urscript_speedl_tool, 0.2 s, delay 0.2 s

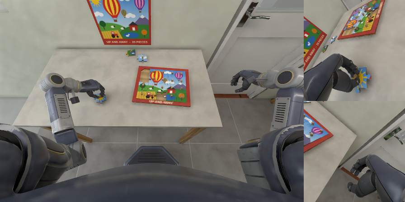R 425 498 344, 0 100 0, 0 0 100, 26, tips 15 27 124, 23 67 125, 6 67 125, -10 40 66, -21 39 60. L -308 601 353, 0 100 0, -76 0 -65, 6, tips 15 -37 124, 24 -58 125, 7 -58 125, -10 -40 62, -21 -39 56. Base. Head 0 62. Camera 635, 0 88 47, 100 0 0

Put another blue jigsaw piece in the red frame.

speedl(in_tool([0.000, 0.000, 0.000, 0.00, 0.00, 0.00]), a=5) # right
rq_move(187) # right
set_thumb([0.000, 0.000, 0.000]) # right
set_index([0.000, 0.000, 0.000]) # right
set_middle([0.000, 0.000, 0.000]) # right
set_ring([0.000, 0.000, 0.000]) # right
set_little([0.000, 0.000, 0.000]) # right
speedl(in_tool([0.019, -0.184, -0.075, -0.01, 0.00, -0.67]), a=5) # left
rq_move(250) # left
set_thumb([0.000, 0.000, 0.000]) # left
set_index([0.000, 0.000, 0.000]) # left
set_middle([0.000, 0.000, 0.000]) # left
set_ring([0.000, 0.000, 0.000]) # left
set_little([0.000, 0.000, 0.000]) # left
set_base([0.000, 0.000, 0.00])
set_head([0.00, 0.00])
